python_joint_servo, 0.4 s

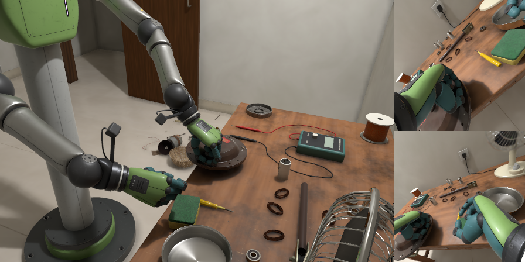R joints 45 17 -31 34 109 -40 -20, 731 -152 821, 8 86 -50, 100 -7 3, 5, tips 18 33 107, 18 61 108, 6 44 74, -10 40 66, -22 39 59. L joints 59 2 -81 41 24 -44 63, 720 17 763, 9 1 -100, -100 0 -9, 0, tips 17 -35 106, 19 -54 108, 7 -43 67, -10 -40 59, -21 -40 54. Camera 1103 -649 1318, -47 73 -50, 84 54 1
right.servo_j([0.784, 0.300, -0.546, 0.591, 1.904, -0.702, -0.349])
right.gripper.move(0.005)
right.move_thumb(0.018, 0.033, 0.107)
right.move_index(0.018, 0.061, 0.108)
right.move_middle(0.006, 0.044, 0.074)
right.move_ring(-0.010, 0.040, 0.066)
right.move_little(-0.022, 0.039, 0.059)
left.servo_j([1.024, 0.038, -1.414, 0.713, 0.417, -0.774, 1.096])
left.gripper.move(0.000)
left.move_thumb(0.017, -0.035, 0.106)
left.move_index(0.019, -0.054, 0.108)
left.move_middle(0.007, -0.043, 0.067)
left.move_ring(-0.010, -0.040, 0.059)
left.move_little(-0.021, -0.040, 0.054)

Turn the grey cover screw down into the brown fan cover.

right.servo_j([0.785, 0.299, -0.546, 0.588, 1.904, -0.703, -0.350])
right.move_thumb(0.018, 0.032, 0.107)
left.servo_j([1.050, 0.104, -1.464, 0.721, 0.734, -0.552, 0.641])
left.move_thumb(0.017, -0.036, 0.106)
left.move_index(0.019, -0.055, 0.108)
left.move_middle(0.007, -0.043, 0.066)
left.move_ring(-0.010, -0.040, 0.058)
left.move_little(-0.021, -0.040, 0.053)
